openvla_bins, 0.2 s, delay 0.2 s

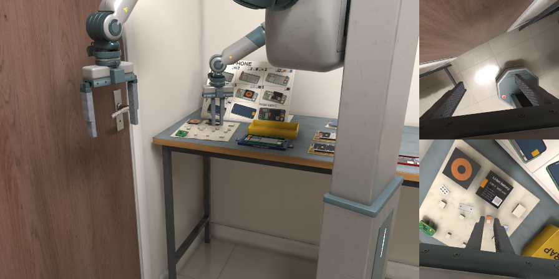R 34 -74 1681, 0 94 34, 98 -7 18, 23. L -260 -37 1041, 1 94 34, 63 -26 73, 128. Base. Camera 534, 0 -94 -34

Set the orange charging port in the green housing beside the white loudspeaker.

128 129 129 128 128 128 45 128 128 128 128 128 128 255 128 128 128
